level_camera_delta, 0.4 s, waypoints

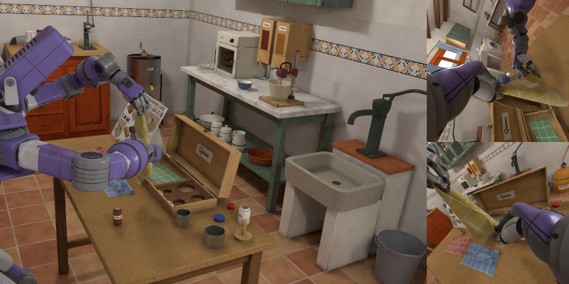R -226 652 1533, -55 51 66, 79 8 60, 0, tips 15 41 125, 22 49 125, 2 46 124, -13 47 122. L -239 504 1607, 40 87 28, -70 9 71, 0, tips 15 -40 125, 21 -49 125, 6 -47 125, -13 -47 122. Base. Camera 877, 3 35 93, 100 -8 0

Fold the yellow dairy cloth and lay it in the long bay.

R504484498489501491500t505535482i497479490m502492495 L491500513492481503500t504467483i497520490m499510495r500500500
